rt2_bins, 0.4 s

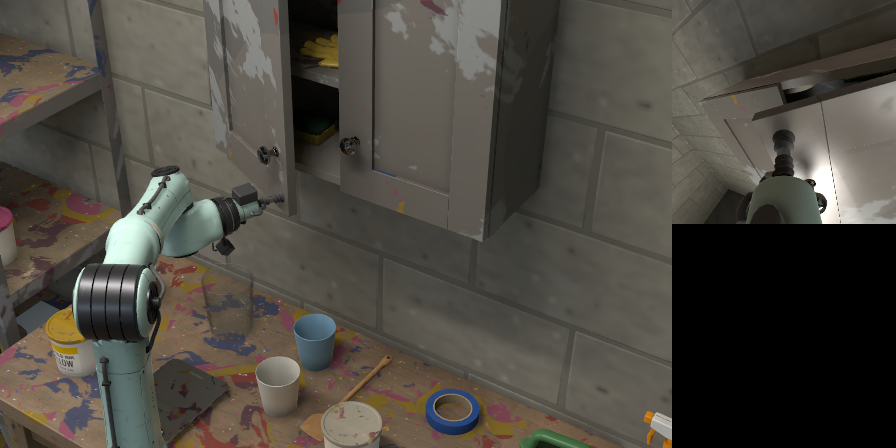R 767 50 1454, 92 -39 0, 39 92 6, 0. Camera -450 -933 2448, 68 48 -56, 57 -82 -2

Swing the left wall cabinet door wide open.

0 78 162 128 128 128 94 255
